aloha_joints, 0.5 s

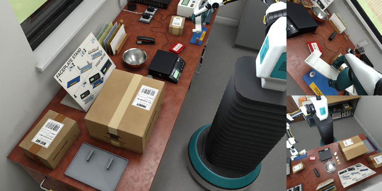R joints -25 88 89 86 -32 -7, 393 -607 171, -8 -11 -99, 99 11 -10, 35, tips 14 21 124, 24 71 125, 6 71 126, -10 43 56, -22 42 51. Torso joints 384. Base. Camera 403 988 1284, 15 -60 -79, -97 -24 -1
[-0.441, 1.535, 1.561, 1.499, -0.555, -0.130, 0.36, 0.014, 0.021, 0.124, 0.024, 0.071, 0.125, 0.006, 0.071, 0.126, -0.010, 0.043, 0.056, -0.022, 0.042, 0.051, 0.384, 0.000, 0.000, 0.000]

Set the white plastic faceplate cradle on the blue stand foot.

[-0.458, 1.491, 1.383, 1.614, -0.534, -0.129, 0.21, 0.016, 0.042, 0.119, 0.023, 0.061, 0.123, 0.005, 0.060, 0.122, -0.010, 0.043, 0.056, -0.022, 0.042, 0.051, 0.384, 0.000, 0.000, 0.000]
